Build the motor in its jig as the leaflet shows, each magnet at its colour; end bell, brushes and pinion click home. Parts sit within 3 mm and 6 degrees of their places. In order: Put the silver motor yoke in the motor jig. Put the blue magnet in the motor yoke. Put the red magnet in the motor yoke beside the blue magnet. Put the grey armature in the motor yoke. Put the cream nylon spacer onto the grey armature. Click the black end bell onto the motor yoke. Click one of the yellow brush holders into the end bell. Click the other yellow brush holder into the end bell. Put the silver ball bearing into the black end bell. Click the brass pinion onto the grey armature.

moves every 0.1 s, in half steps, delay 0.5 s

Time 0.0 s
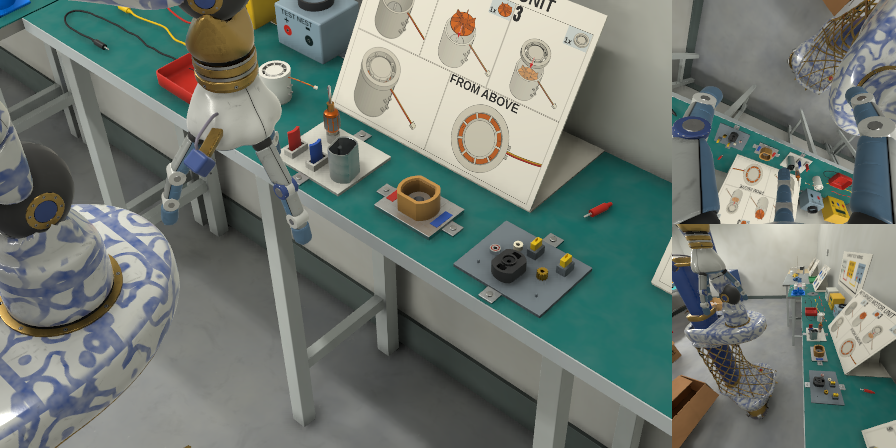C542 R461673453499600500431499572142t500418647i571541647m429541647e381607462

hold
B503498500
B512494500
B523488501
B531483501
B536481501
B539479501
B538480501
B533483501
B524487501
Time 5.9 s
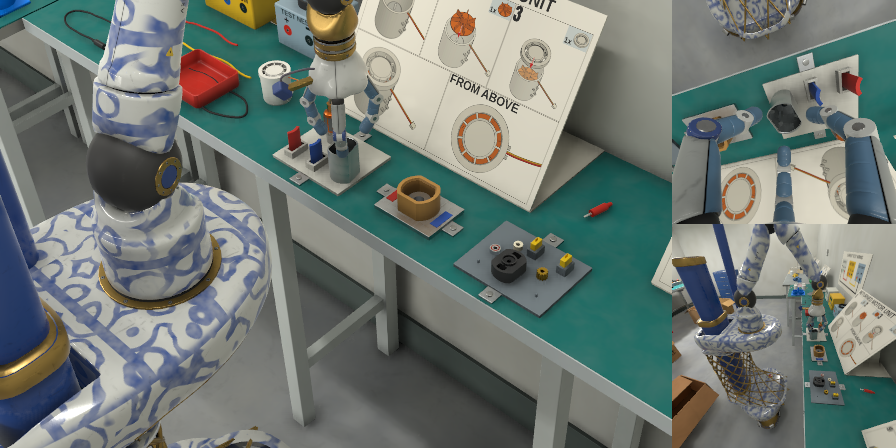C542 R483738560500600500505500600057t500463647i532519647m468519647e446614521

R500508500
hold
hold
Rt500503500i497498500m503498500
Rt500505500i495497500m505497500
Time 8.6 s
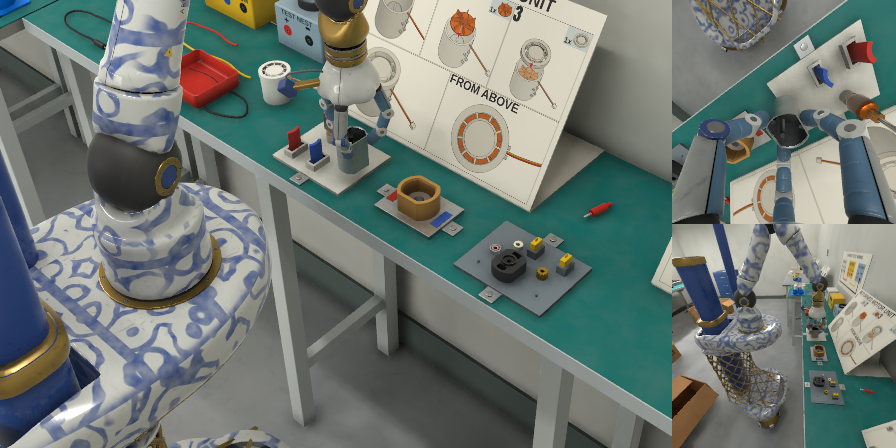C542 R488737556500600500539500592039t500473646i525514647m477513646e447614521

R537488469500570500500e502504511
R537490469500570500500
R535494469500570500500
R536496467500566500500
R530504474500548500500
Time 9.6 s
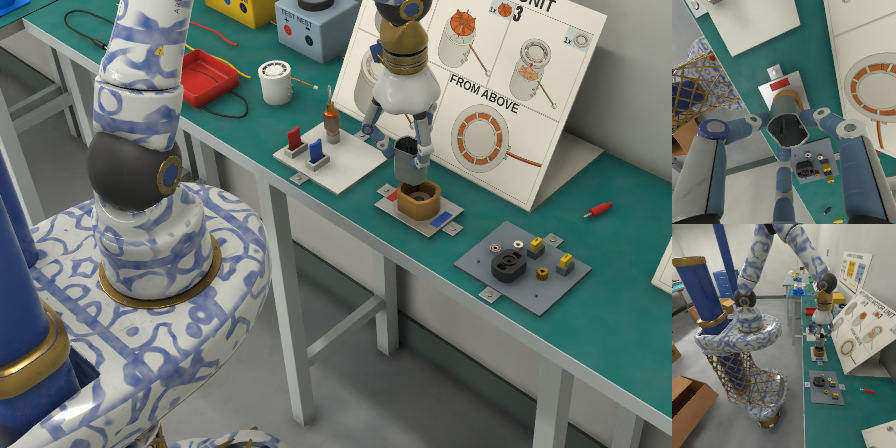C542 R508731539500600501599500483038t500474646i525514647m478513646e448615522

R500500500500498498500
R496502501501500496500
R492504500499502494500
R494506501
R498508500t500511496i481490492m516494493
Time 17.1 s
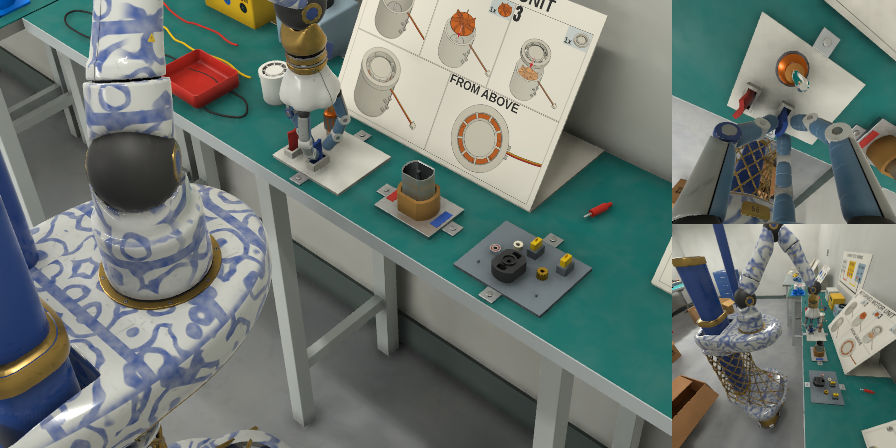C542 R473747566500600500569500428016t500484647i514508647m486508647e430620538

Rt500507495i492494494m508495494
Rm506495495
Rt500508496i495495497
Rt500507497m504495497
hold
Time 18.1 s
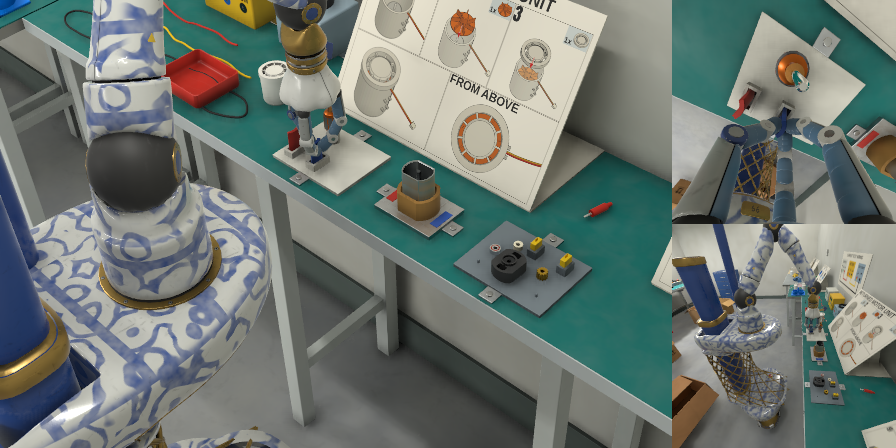C542 R473747566500600500569500428003t500489647i507505646m493506646e430620538

R547442463
R567452447
R579464437
R582474434498498500500
R583478436
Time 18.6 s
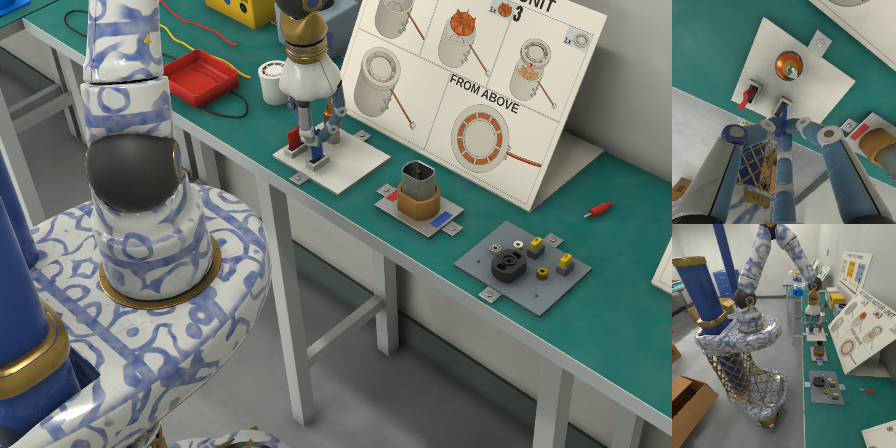C542 R474740566500600501569500428003t500489647i507505646m492506646e429617533

R583482436t500508496i498495498m503494498
R581486438
R574490440498498500500
R552504456
R530514476
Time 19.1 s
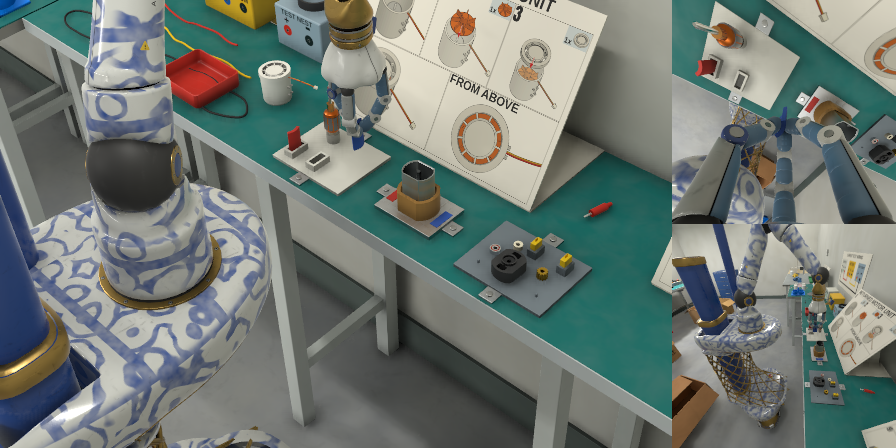C542 R492728551500600501570501429003t500489647i507505646m492505646e435613524

R514510491
hold
hold
hold
hold
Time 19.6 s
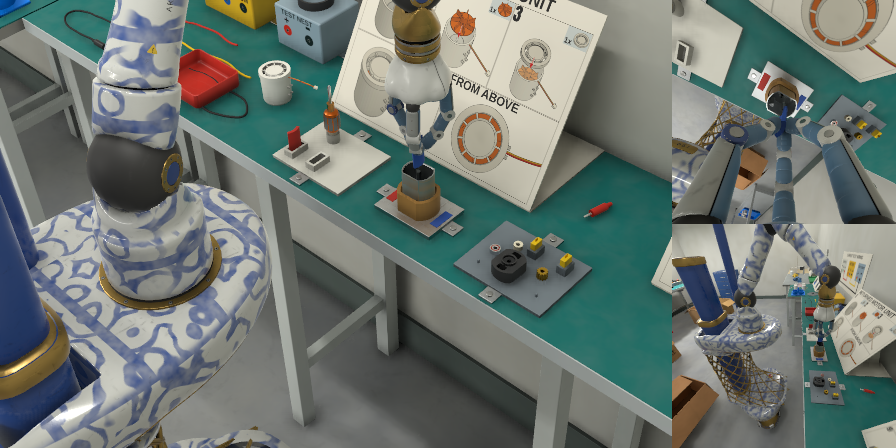C542 R511725536499600500571501429003t500489647i507505646m492505646e447615523

hold
R500502500503506503500
R500502498505512505500
R502502498507512506500
R502504498507512506500
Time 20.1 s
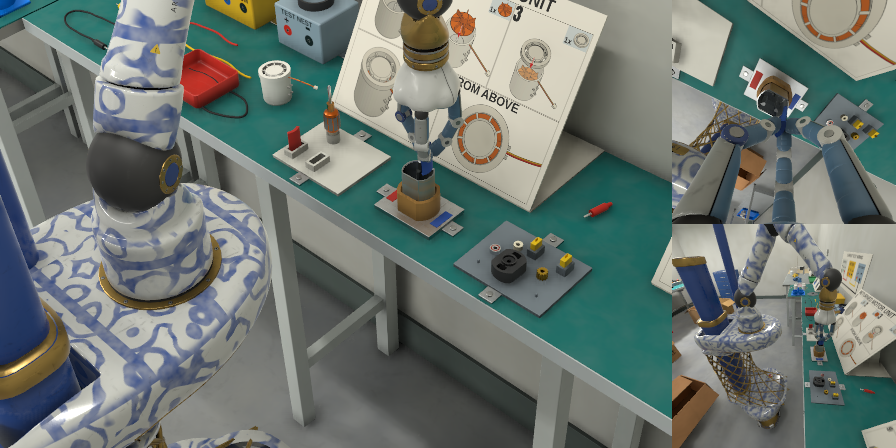C542 R513727535500600500571500429003t500489647i507505646m492505646e448616524

R502506500t500509495i499495498m503494497
R500508500
R500510500
R500510500
R500510500
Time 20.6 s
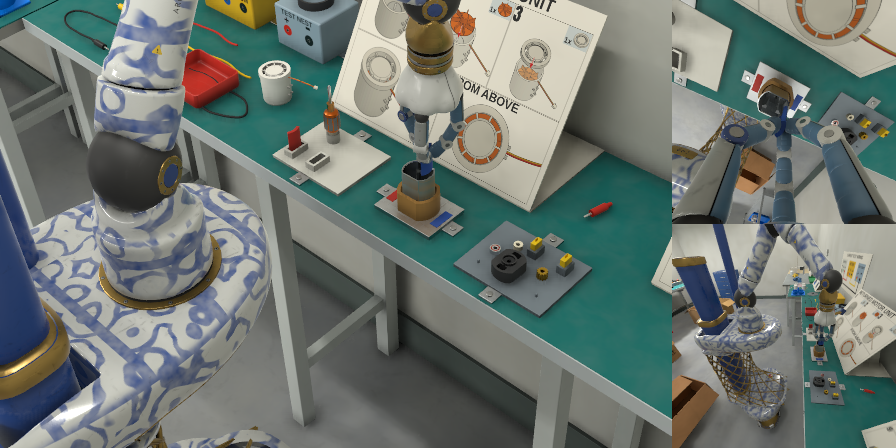C542 R513727535496600504565506424003t500489647i507505646m492505646e450616524

R500510500
R500510500
R500510500
R500508500
R500508500
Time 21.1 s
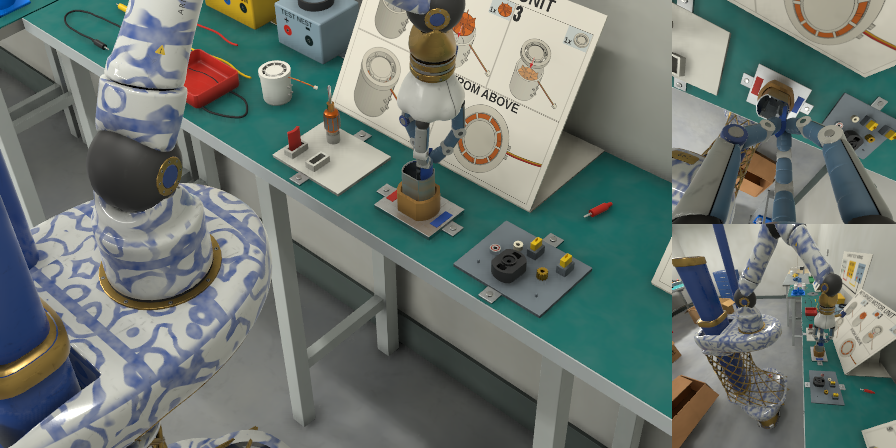C542 R514730535495600505563507423003t500489647i508505646m492505646e452618525

R500510498
R500510498
R500510500
R498510500
hold
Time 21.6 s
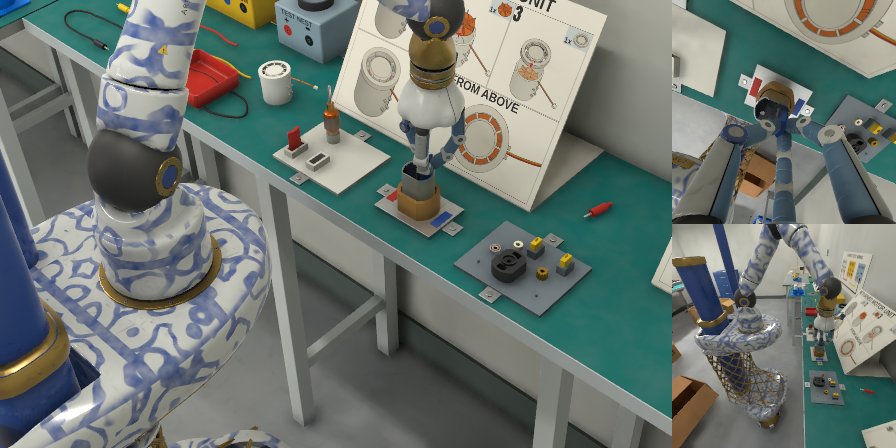C542 R514733535495600505563507423003t500489647i508505646m492505646e453619526

R500500500
hold
hold
R500500500t500507497i499496499m502496498
Rt500502499i500499500m501498500
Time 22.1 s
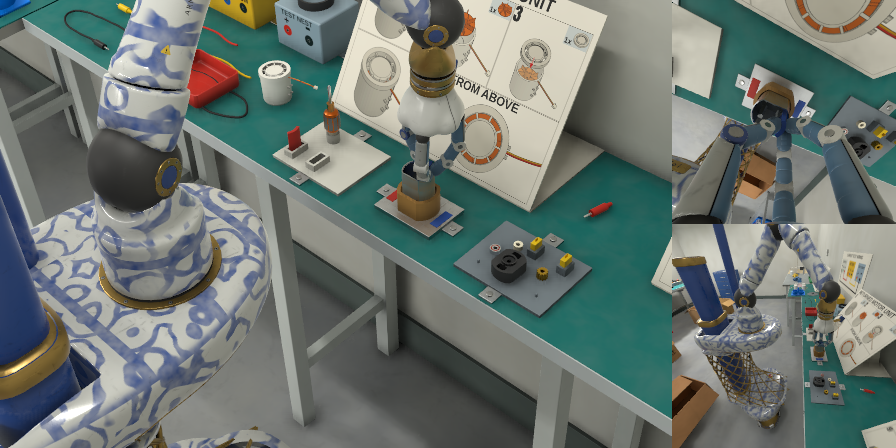C542 R513736534495600505563507423003t500489647i508505646m492505646e455620527

Rt500499500i501500500m499500500
Rt500499500i501501500m499501500
Rt500499500i502501500m498501500
Rt500498500i503501500m497501500
Rt500494499i505503500m495503500
Ri506503500m494503500
hold
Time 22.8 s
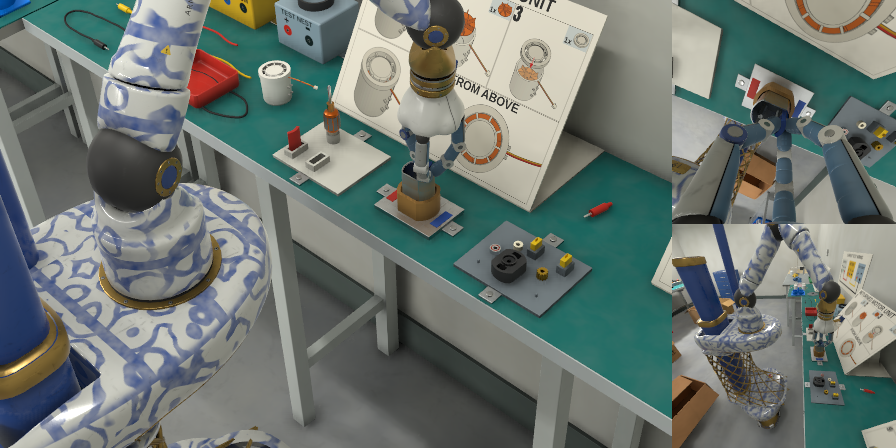C542 R513736534495600505563507423006t500487647i508505646m491505647e455620527

Rt500499500
hold
hold
hold
R500498500
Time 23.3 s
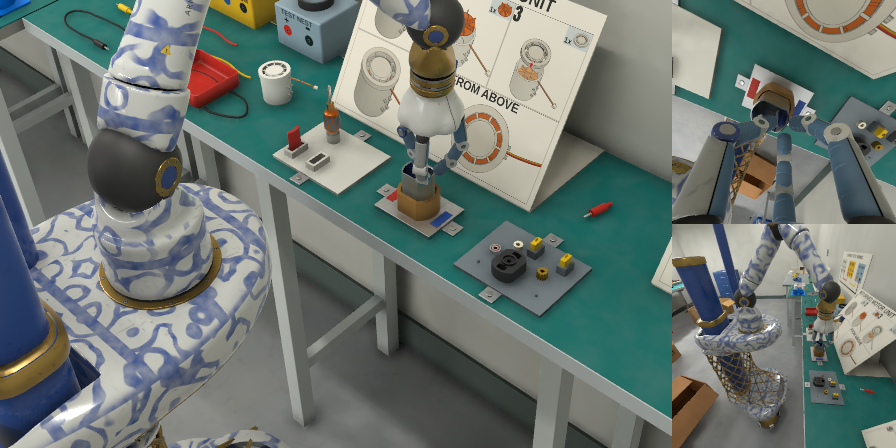C542 R513736534496600505563507423017t500482647i514508646m486508646e455620527

R498496502
R493486505
R483476513e475488501
R460480534498498500500
R437492556498496498500
R421502565498494498500
R415510570498494500500
R415516572498496500500
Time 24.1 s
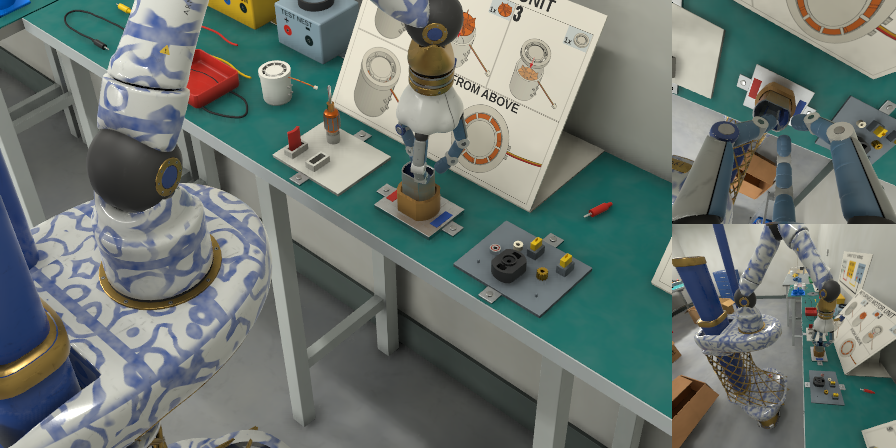C542 R513734535496600505563507423020t500482647i515509646m484509646e453619526

R417516570498496498500
R415516570498494498500
R415516570498494500500
R420516567498496500500
R425516562498496500500
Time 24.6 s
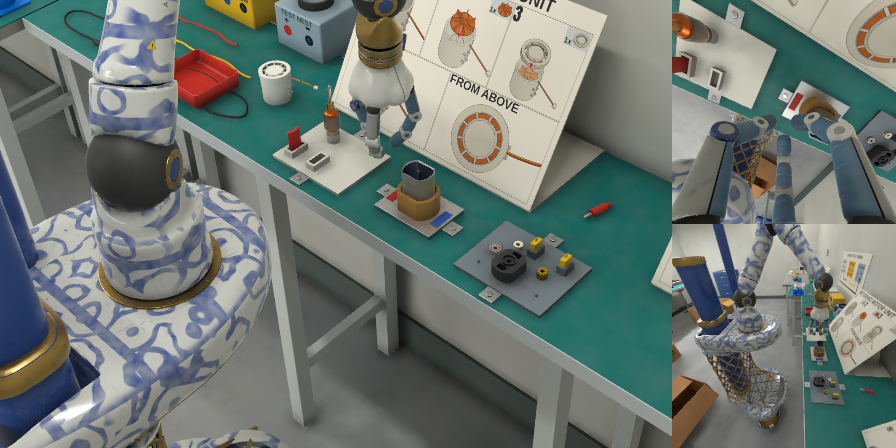C542 R495733549497600503566504425020t500482647i515509646m484509646e440615527

R443514547500496500500
R463512531
R483506515
R495502505
hold
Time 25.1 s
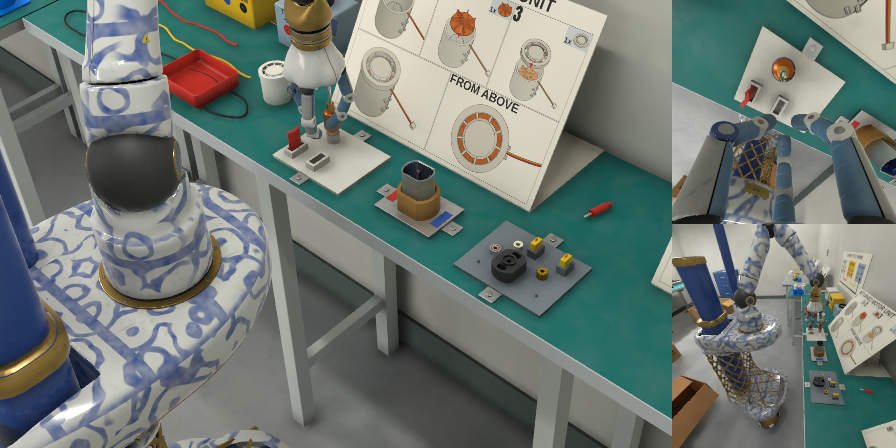C542 R472737569499600500570501428020t500482647i515509646m484509646e428616533

hold
R503508497500502500500
R506516493
R505522495500502500500
R502522498500502500500
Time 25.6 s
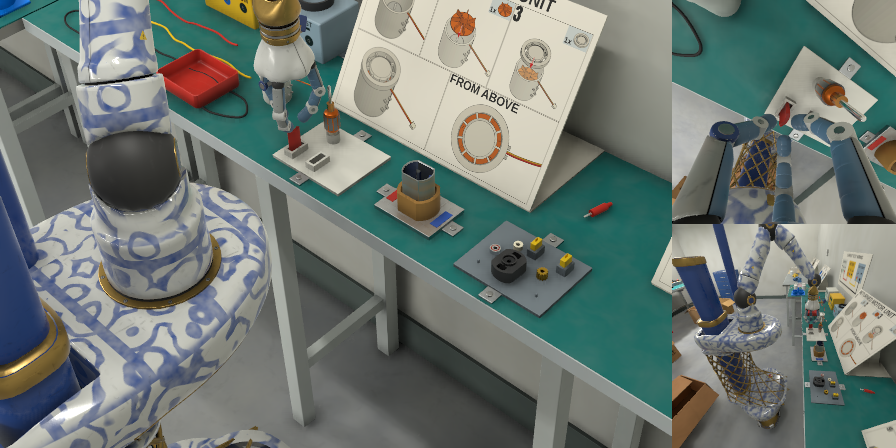C542 R463740576500600500571500429020t500482647i515509646m484509646e423619536

R500518500500502500500
R500514500
R500508500
hold
hold
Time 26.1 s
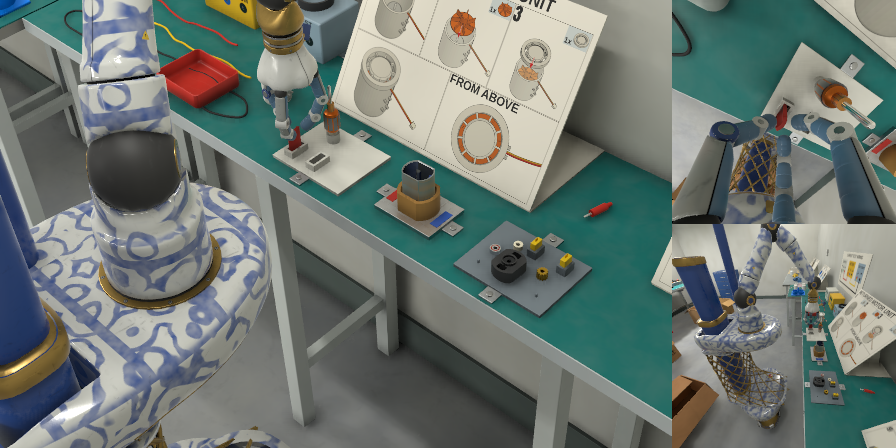C542 R464744575500600500570500428020t500482647i515509646m484509646e424620538

Rt500503500i499499500m502499500
Rt500505500i497498500m504498500
Rt500505500
Rt500505500i497498500m504497500
Rt500505500i496498500m504497500
Rt500505500m504497500
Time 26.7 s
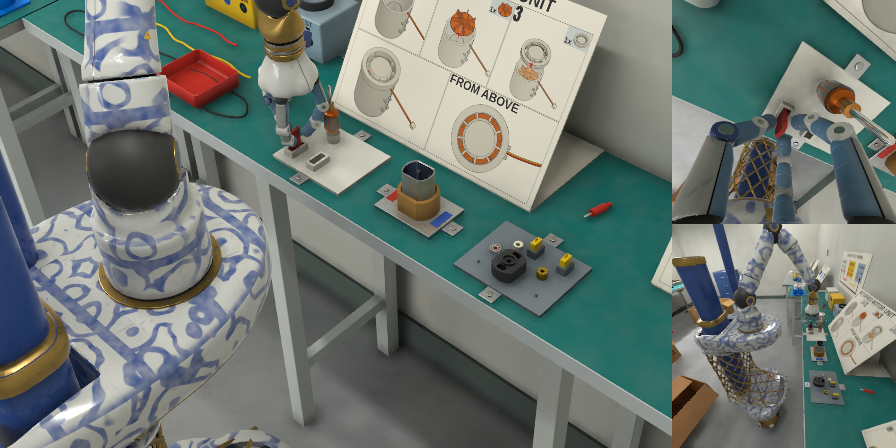C542 R464747575500600500569500428020t500482647i515509646m484509646e425621540

Rt500505500i496498500m505497500
Rt500502499i499499499m502499499
Rt500505497i495496497m506496496
Rt500506496i493495495m508495494
hold
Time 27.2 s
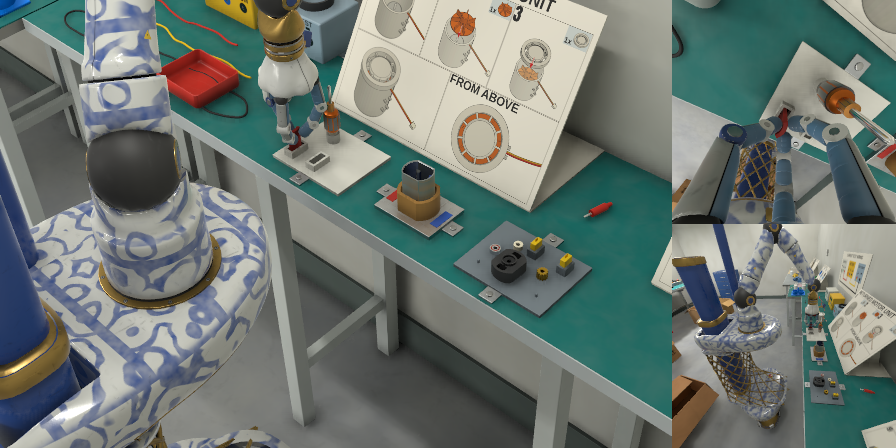C542 R464747575500600500569500428008t500489647i511507646m489506647e425621540

Ri496496497m506495496
Ri498497499m504494497
hold
hold
R500486500
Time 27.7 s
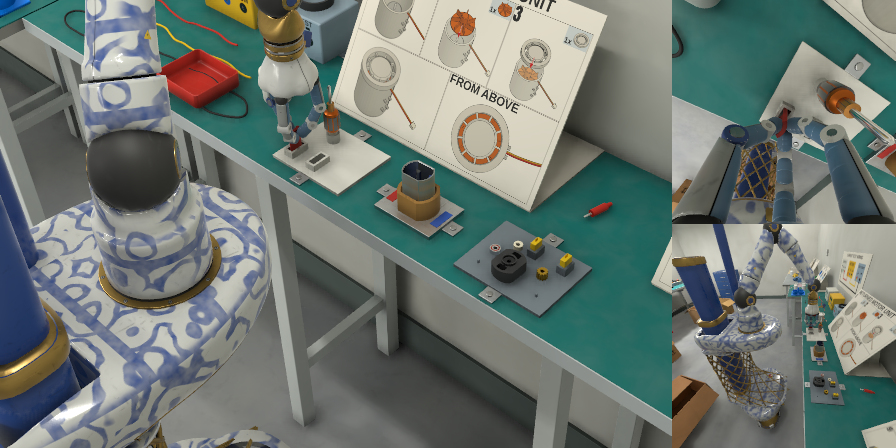C542 R464747575500600500569500428004t500490647i508506645m492506646e425621540

R500470500500496500500
R500454498500474498500i498496498m503494497
R505446497500452498500
R508446493498438500500
R512450490498430500500
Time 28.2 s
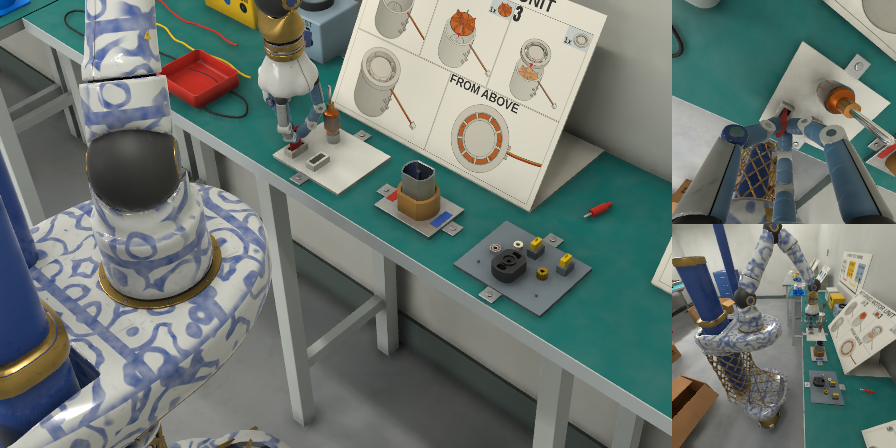C542 R464746575500600500569500428004t500490647i508506645m492506646e425621540

R517454487498428500500
R522460482498428500500t500507496i499496499m503494498e512484466
R529468478500428500500
R533474472500428500500
R537482471498428500500
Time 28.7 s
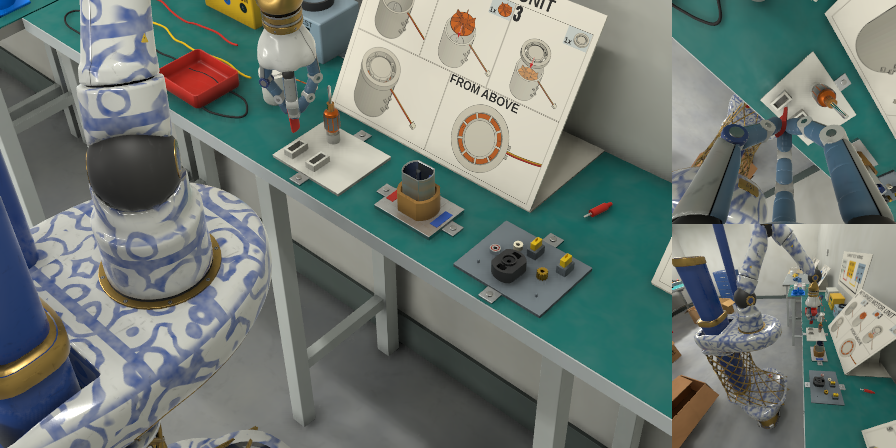C542 R465733574500600500592500460004t500490647i508505645m492505646e425615531

R539488470498428500500
R539496470498428498500
R540500468498428498500
R540502468498428500500t500508496i500496499m502494497
R542502468498428500500
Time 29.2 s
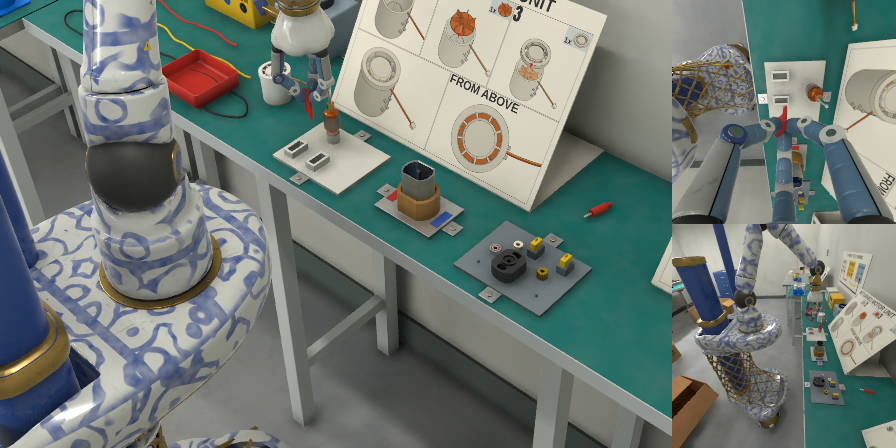C542 R473724568500600501596500529004t500489647i508505645m492505646e430610520

R539502470498428498500
R539504470500428498500
R540504468500428500500
R540502468498426500500
R539502470498428498500
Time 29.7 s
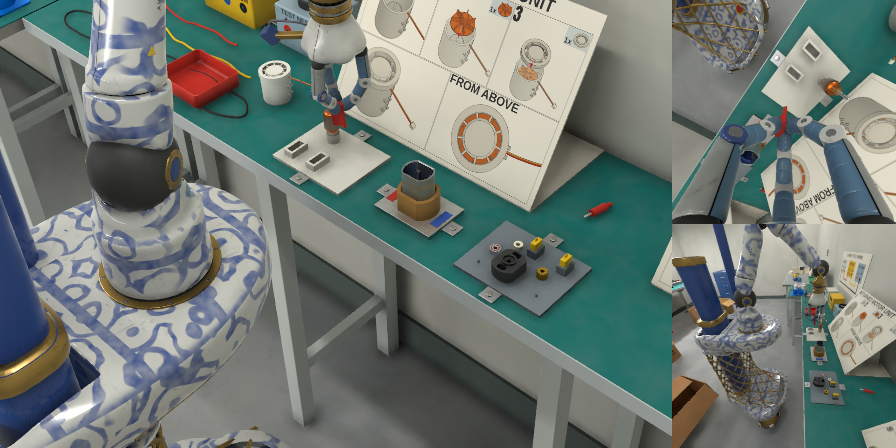C542 R484723560500600500555500584004t500489647i508505645m492505646e436610517

R539504470498428498500
R540504468498428498500
R539504470498432500500
R533508472500446500500
R527510479500464498500e514506503
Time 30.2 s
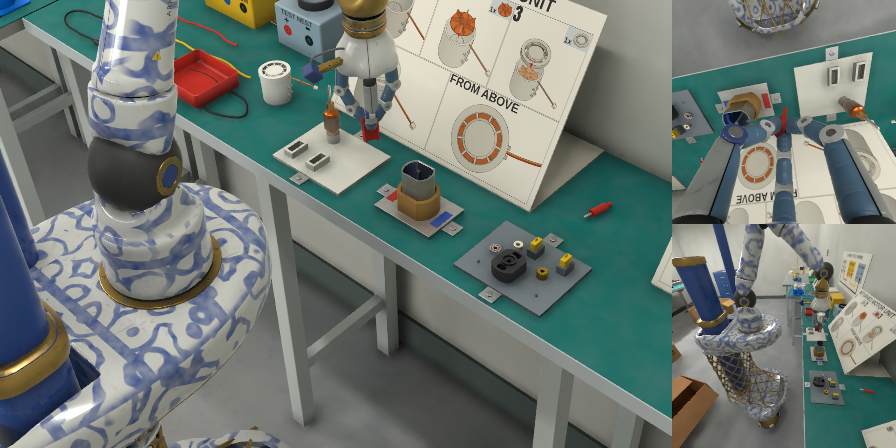C542 R495724551499600500487500599004t500489647i508505645m492505646e443610514

R515506487500482498500
hold
hold
hold
R500500502496504499500
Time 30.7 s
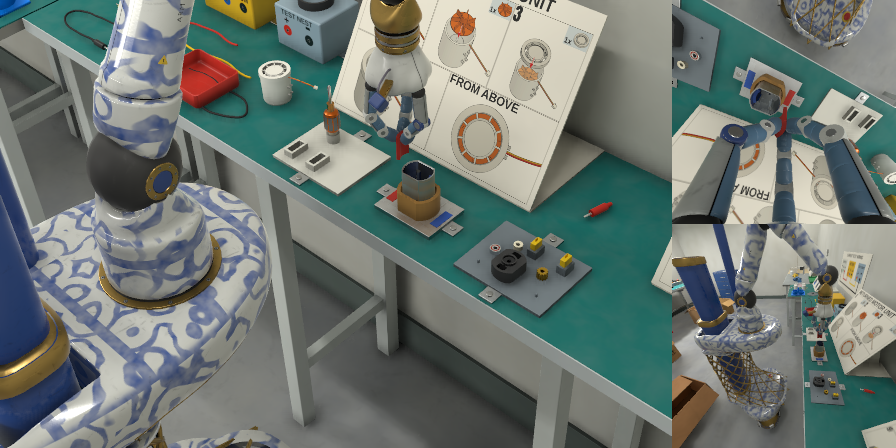C542 R505726543499600500433499575004t500489647i508505645m492505646e449612512

R502502502492508498500
R502502500490508500500
R502502500488508499500
R502504502492508498500
R500508502496504499500
R500510500
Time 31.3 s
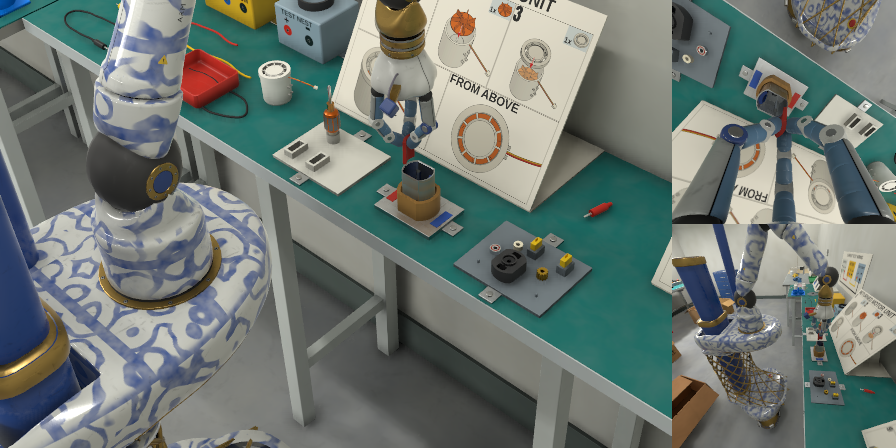C542 R506726542500600499431501572004t500489647i508505645m492505646e450612513

R500510500
R500510500
R500510498
R500510498
R498510500
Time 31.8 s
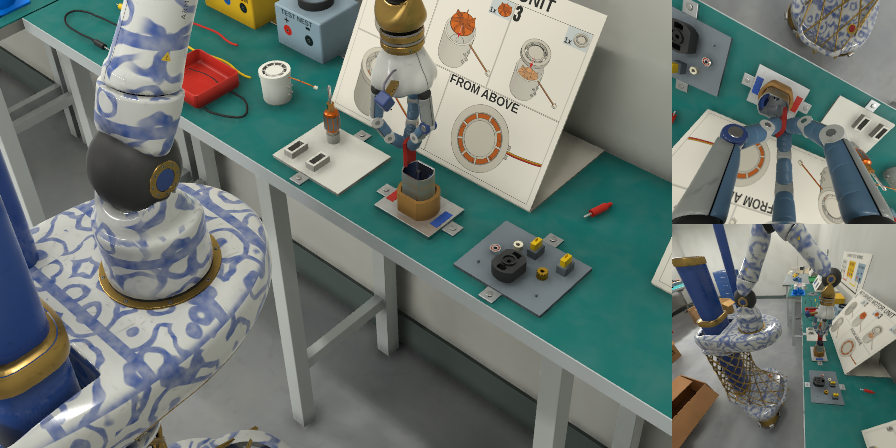C542 R507728542501600491436507576004t500489647i508505645m492505646e451614517

R498510500
R500510500
R502510500
R500510500
R500510500
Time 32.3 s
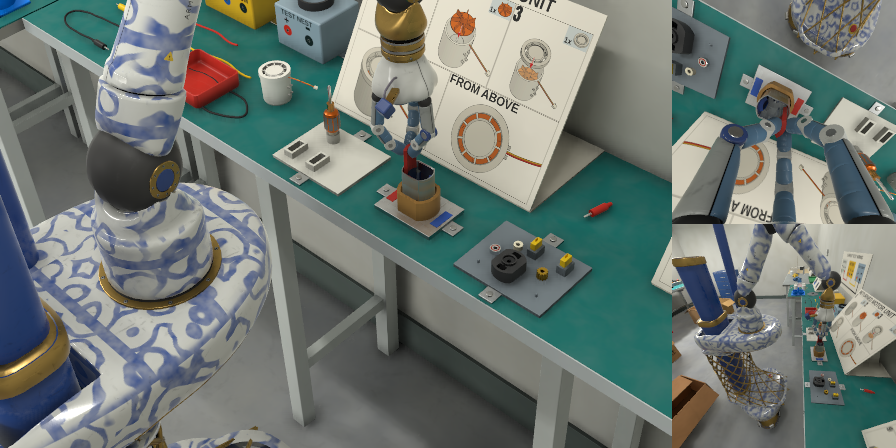C542 R507731542501600491435507576004t500489647i508505645m492505646e452615519

R500510500
R500508500
hold
hold
hold
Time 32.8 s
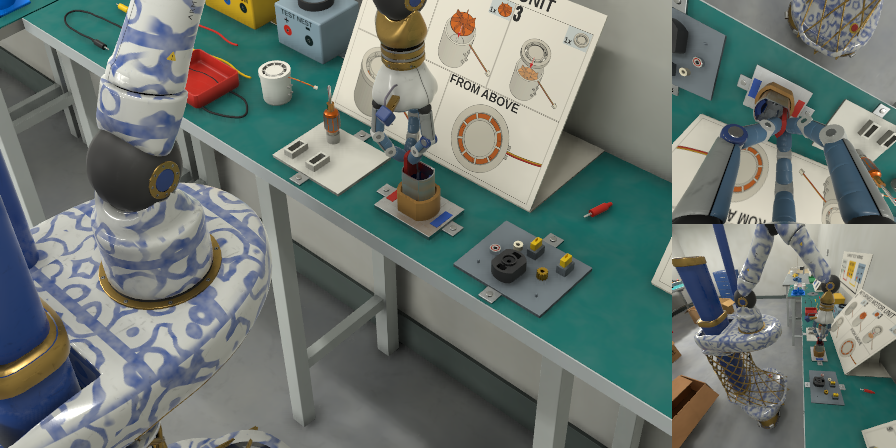C542 R507734542501600491436507576004t500489647i508505645m492505646e453616520

Rt500504498i500498499m501497499
Rt500499500i499500500m501500500
Ri501500500m499500500
Rt500499500i502501500m498501500
Rt500498500i503501500m497501500
Rt500498500i503502500m497501500
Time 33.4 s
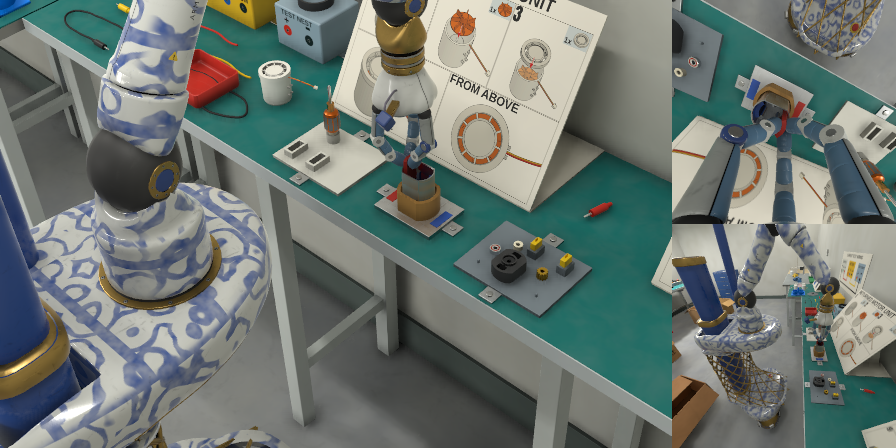C542 R507736542501600491436507576004t500489647i508505645m492505646e454616521

Rt500494500i506503501m495503501
Rm495503501
hold
hold
hold
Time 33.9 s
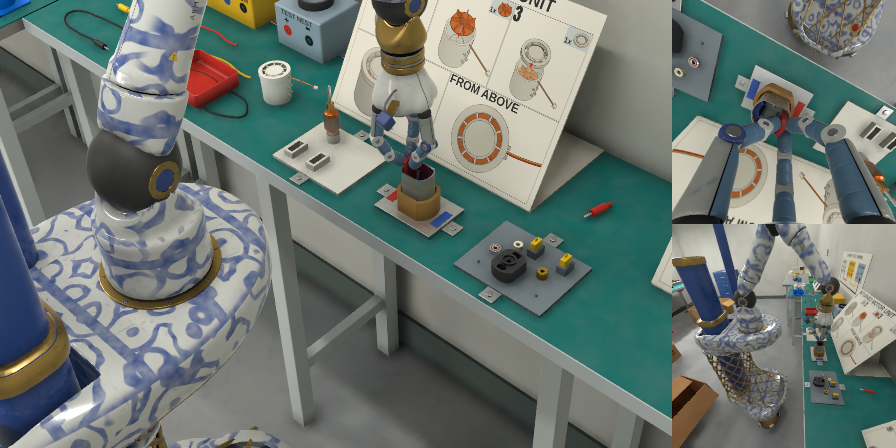C542 R507736542501600491436507576008t500487647i510506645m490506646e454616520

Rm499500500
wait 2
R497494505500502502500
R491482512502504500500
R480476528502508500500
R462476551504518501500
R452478571504524499500
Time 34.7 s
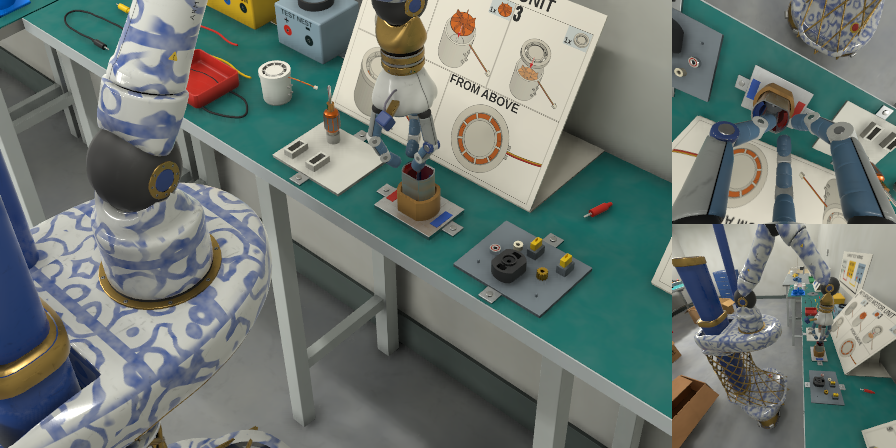C542 R507736542501600491436507576021t500481647i516509646m484509647e454616520

R444478578504526501500
R441480581506528501500
R441482581506528499500
R444484580506526499500
R444484578506524499500
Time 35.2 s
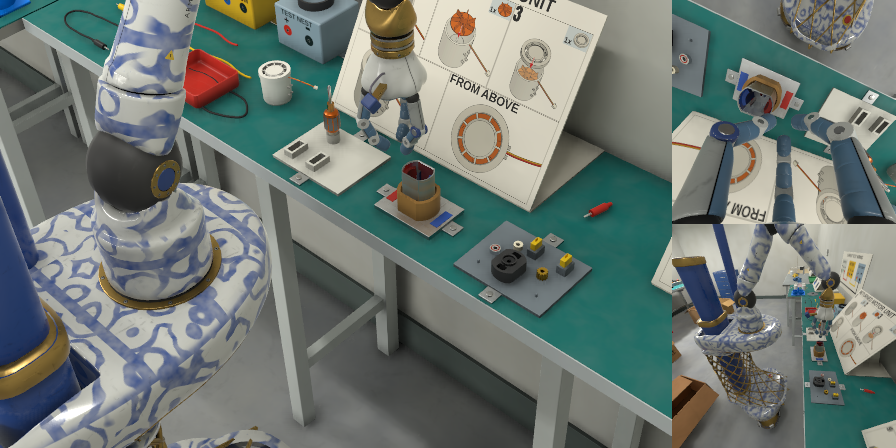C542 R502731549500600493442506581021t500481647i516509646m484509647e450615520

R453488564506520501500e475504521
R468494544504514501500
R482500527
R494500511502502500500
hold
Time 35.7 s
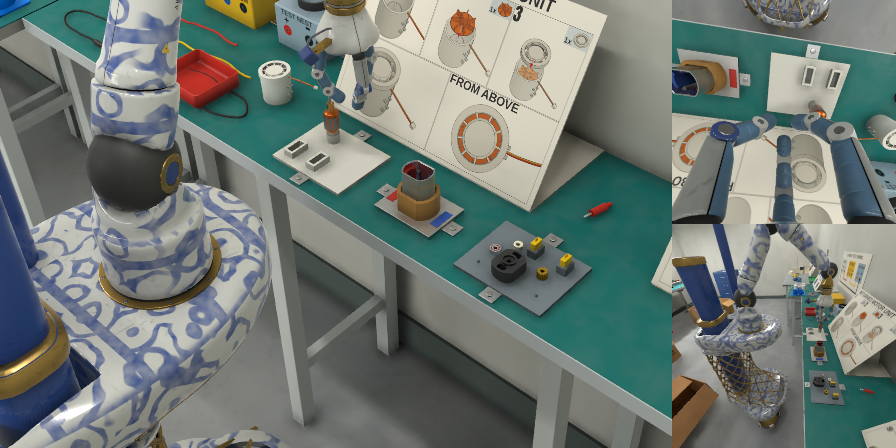C542 R488726569500600497462503593021t500481647i516509646m484509647e442614525

hold
hold
R501514496
R501526494
R501530496
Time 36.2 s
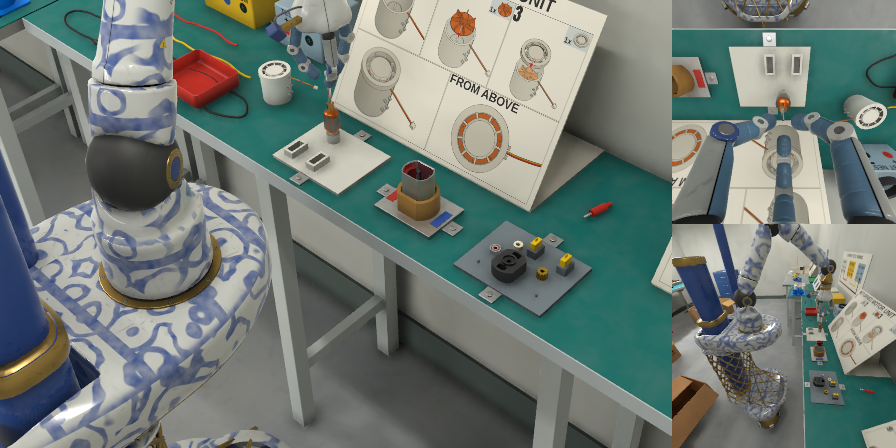C542 R478724582500600500476500597021t500481647i516509646m484509647e438615529

R500528500
R500522500
R500514500
R500508500
hold
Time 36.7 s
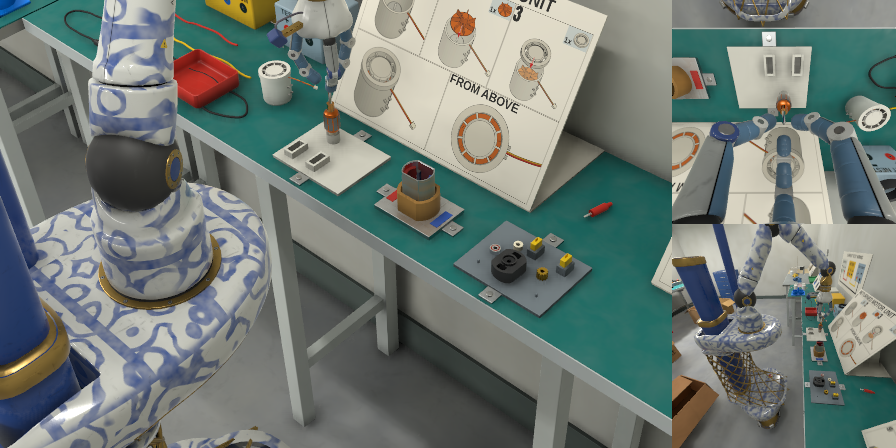C542 R479727582500600500476500597021t500481647i516509646m484509647e439616530

hold
hold
Rt500506500i497498501m505497500
hold
Rt500506500i496498500m505497500
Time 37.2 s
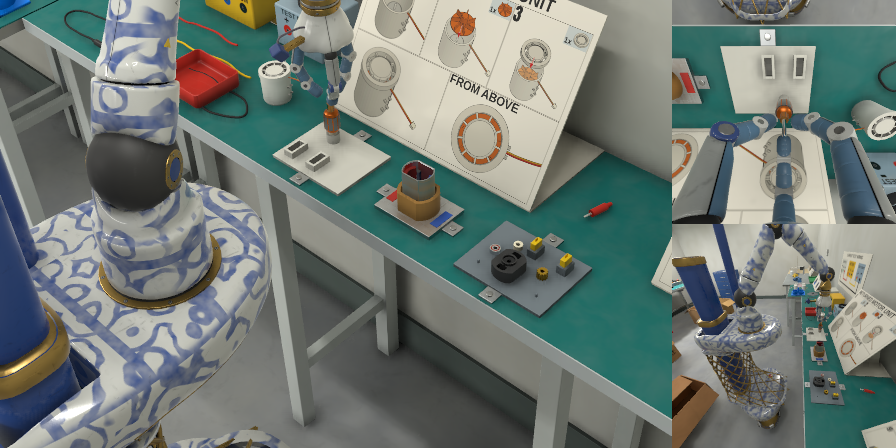C542 R479733582500600500476500597021t500481647i516509646m484509647e440618532

Rt500506500i495497500m505497500
Rt500506500i495497500m505497500
Rt500506500i495497500m505497500
Rt500506499i495497499m506497499
Rt500501499m502499499
Rt500504497i495497496m506497496
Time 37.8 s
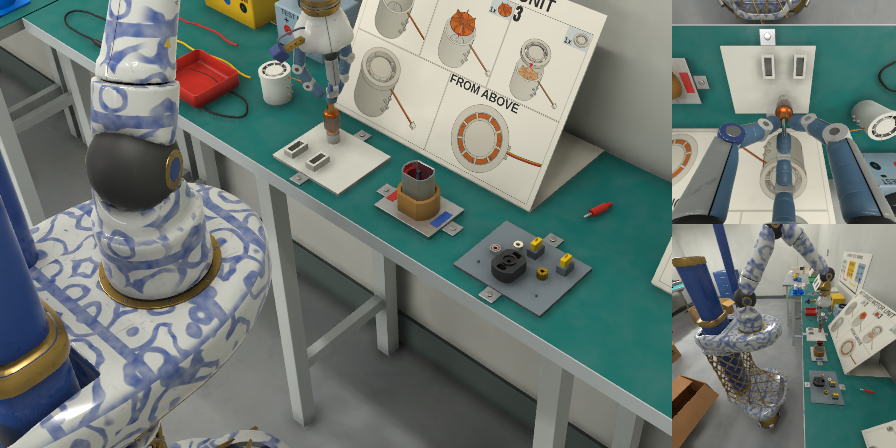C542 R479733582500600500476500597011t500487647i513507647m488507647e440618532

Rt500507496i491495494m510494494
Rt500509495i489494493m511494493
Rt500507496i491495495m509495494
Rt500506497i493496496m508496495
Rt500505498m507496496
hold
